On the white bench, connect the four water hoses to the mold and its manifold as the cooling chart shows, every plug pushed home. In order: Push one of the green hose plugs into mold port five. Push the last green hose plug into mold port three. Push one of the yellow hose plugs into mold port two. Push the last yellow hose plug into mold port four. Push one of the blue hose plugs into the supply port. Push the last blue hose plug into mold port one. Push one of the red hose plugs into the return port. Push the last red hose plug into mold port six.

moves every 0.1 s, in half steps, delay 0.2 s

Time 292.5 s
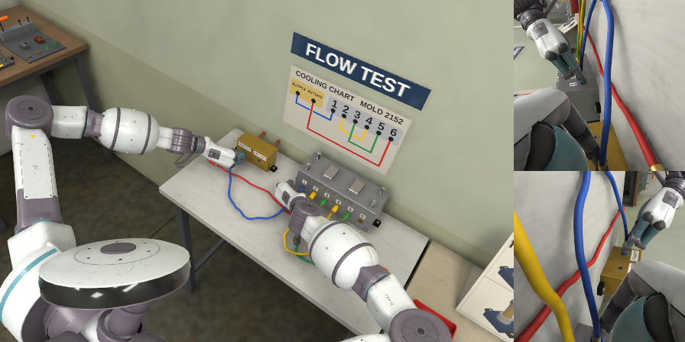C547 R554756469554549569421502561001t521543653i524571656m509556579e595697318 L501757510557549566422507562000t521456653i525427655m509444578e351686463

hold
Rt506535485i508463482
Rt506539483i508460479
Rt505530488i506468486 Lt504471489i505530487
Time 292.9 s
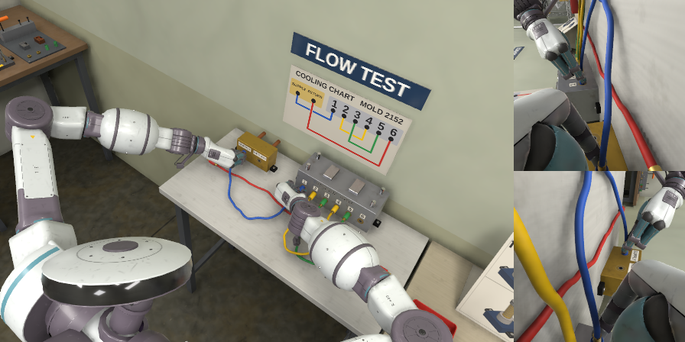C547 R554756469554548569421502561001t520543653i524571656m509556579e595697318 L501757510557549566422507562000t521456653i524427655m509444578e350686463

Rt502511497i502489496 Lt501490497i501511497
R502500500t500499500i499500500 L500502500t500501500i500499500
Ri500501500
R500496500t500499500 L500498500
R496480494t500499500i500500499 L496486494t501500500i500500499
R491464484500502500500t501497499i500502499 L492470488t501502500i500498500
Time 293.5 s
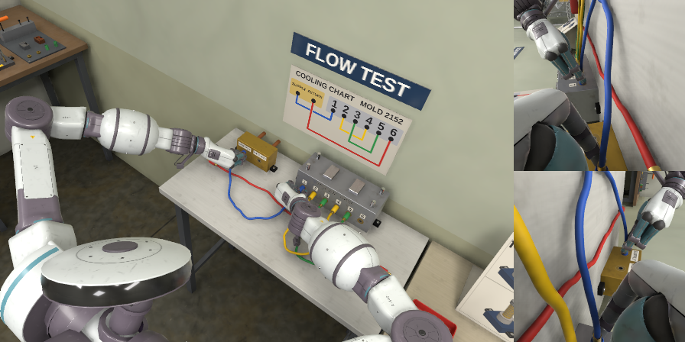C547 R554756469554549569421502561004t520541653i524574656m509556579e595697318 L501757510557549566422507562003t520459653i524425656m509444578e350686463

R497454466500510502500t501494500i499506499m500499503 L483458481502492500500t501506499i499494499m500501503
R506454452500520504500t501493500i499508499m500499504e503476466 L481458475500486500500t500507500m500500505
R514472455500522504500t500496501i499506500m500499509 L483478481498482502500t500505500m500501510
R521488465498522504500t501499500i500502500m500500505 L490492494500482500500
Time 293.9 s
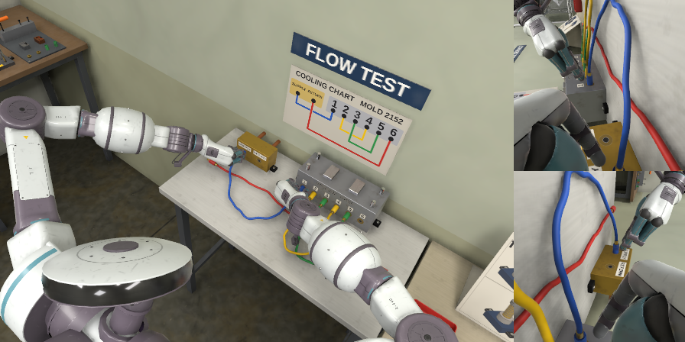C547 R554747462559549564426501567011t521536653i523579655m509555581e596692312 L498750506554548569419507558010t521463653i524421655m509445581e344688460

R527502471498522504500 L492504502502480500500m500499505
R527500467498526504500m499500503 L492504500502478500500m500500503
R534496455498532506500e503500480 L488502496500472500500m500500503
R540492446500536506500e503498476 L486502495500468498500m500500503
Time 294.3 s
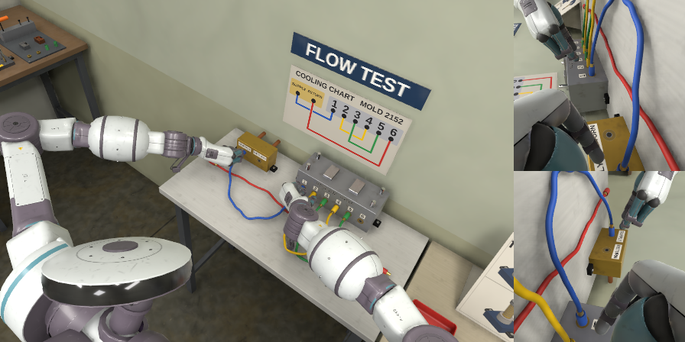C547 R560746454567552553438499579013t522535653i523581655m509555587e597693308 L495750506542549576411506545013t521465653i523419654m509445589e339702460

R542492444500538506500m500500503e501496480 L488504494502466498500m500500503
R542496444498540506500 L490506496502464500500
R546496446498540506500m500500503 L490504498500464500500
R546500446498540506500m500500502 L490506496500466500500
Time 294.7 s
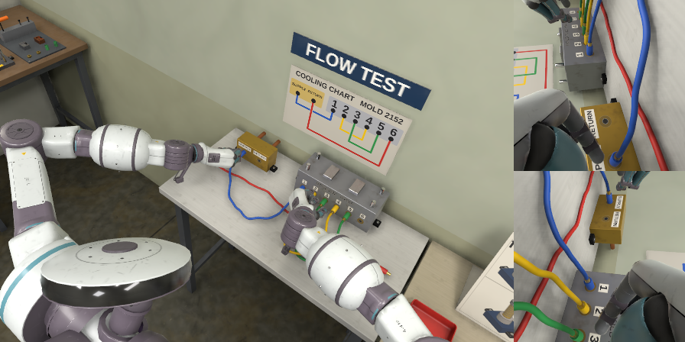C547 R569745441576555533462496593012t522535653i523581655m508554591e597692302 L492750505522549585403507521013t521465653i523419654m509445592e341707462

R546498448498540504500e500496494 L490506496502466502500
R548500448498540502500m500500501e498488496 L490506494502464502500
R550502448498540502500 L490508496500464502500
R552504450498540500500 L490508498500466502500
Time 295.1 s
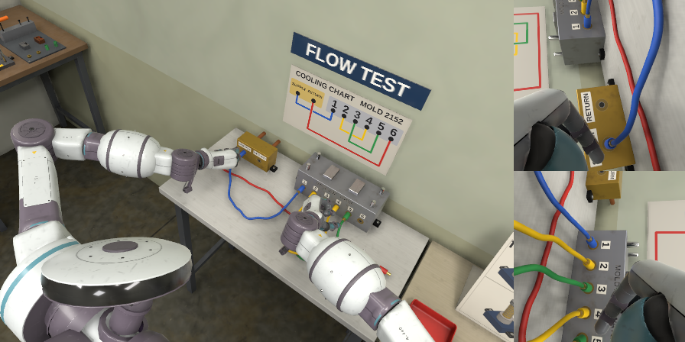C547 R578744430580558513487496599012t522535653i523581655m508554592e597693300 L489751505502549587400507499013t521465653i523419654m509446593e347708464

R554506452498540498500 L490506498500464502500
R554510454498540496500e500498506 L490506496500464502500
R558514456498540494500e498498512 L490508496500464502500
R560516456498540492500e500506512 L490508498500464502500
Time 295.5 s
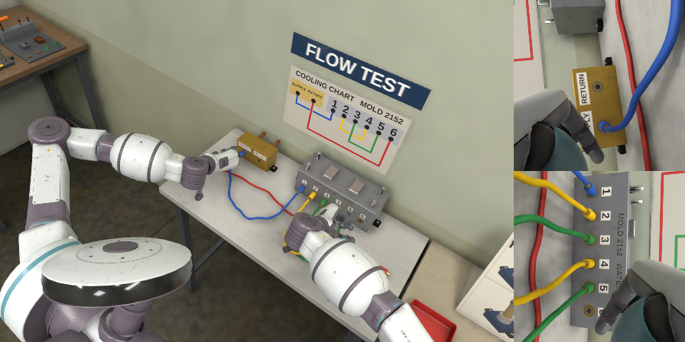C547 R590746418580559489516496599012t522535653i523581655m508554593e598693298 L485752505480549585404507473013t521465653i523419654m509446593e357709469

R560522458498540492500e501508514 L490508500500466502500
R561522464498538490500 L492506500500466502500e559490514
R559524466496536488500 L492506500500468502500e555484512
R551520472496530488500 L494502500500474502500e544488508
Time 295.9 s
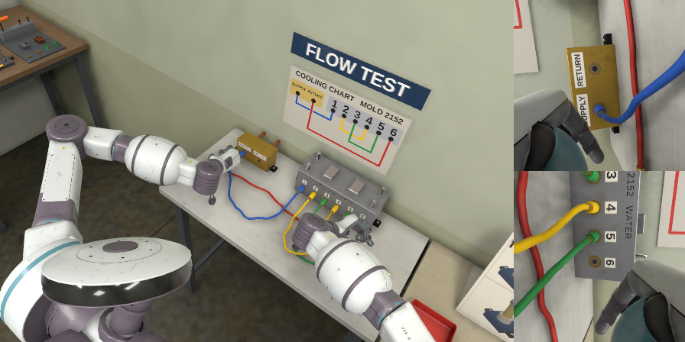C547 R604750406575554463547496588012t522535653i523581655m508554593e598694300 L481754504456549575416507447013t521465653i523419654m509446593e371709472

R537516480498520492500 L496504498500482502500
R520508489498512494500 L496502500500490502500
R508504496 L498502498500496502500
hold
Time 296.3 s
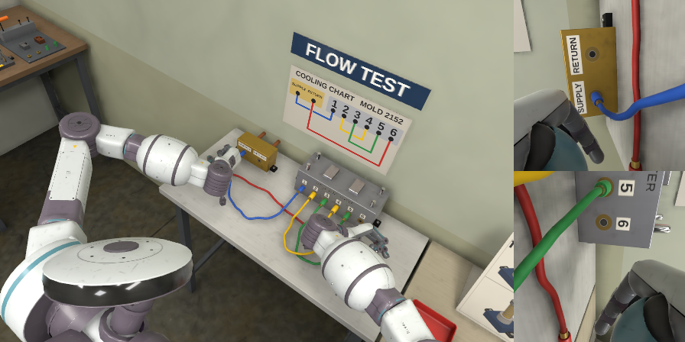C547 R613753400571549449561494579012t522535653i523581655m508554593e598696303 L479754504446549569424507435013t521465653i523419654m509446593e378708474

R500500500500500500500
R500500500
R502508500 L500508502
R504524498 L496524504
R506538496 L494538506
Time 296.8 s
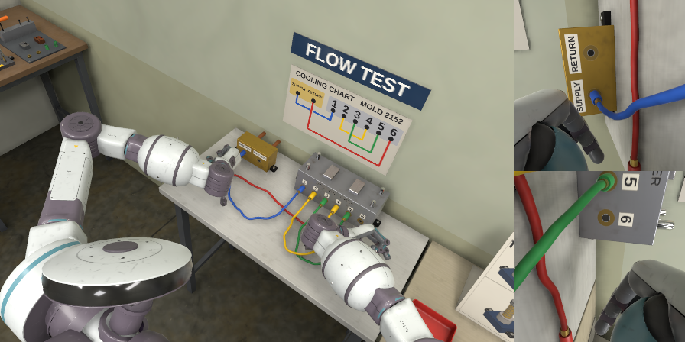C547 R613753400571548449561494579012t522535653i523581655m508554593e598697303 L479755504445548568424506435013t521465653i523419654m509446593e379708474

R504540498 L496540504500498500500e500512502
R502536500e502510502 L498534502
R500528500 L500526500
R500516500 L498518500
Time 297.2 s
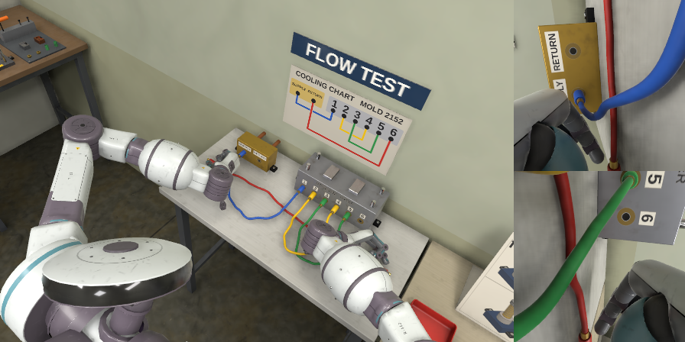C547 R614762400571548449561494579012t522535653i523581655m508554593e598701304 L478763505445548568425506434013t521465653i523419654m509446593e379711474

L498512500
L500504500
Li500501501
hold
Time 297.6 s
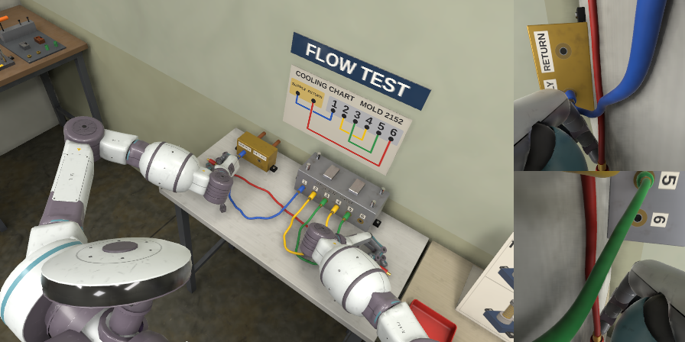C547 R614763400571548449561494579012t520535653i523581655m508554593e598701305 L478765504445548568425507434013t520465653i523419654m509446593e379712474

R500504500t501502501i500497500 L500504500t501498500i500502500
R500506500t501504500i500495500 L502506500t501496501i500505500
R500506500i500495500 L502508500i501507500
Rt502506500i501494500 Lt502495500
Ri501493500 Lt502493499i501508499
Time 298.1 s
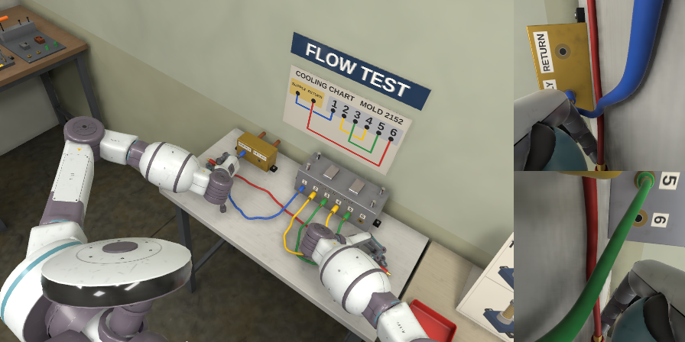C547 R613764400571548449561494579009t519537653i523579655m508554593e598702305 L478765504445549568425507434010t519464653i523421655m509446593e379712474

R502506500i501493499 L498506502t502493500i501509499
Rt501505500i501491499 Li501509499
Rt502501500i501494499 Lt502498499i501507498
Rt502507498i502489497m500500499 Lt503488496i503516495m500500497
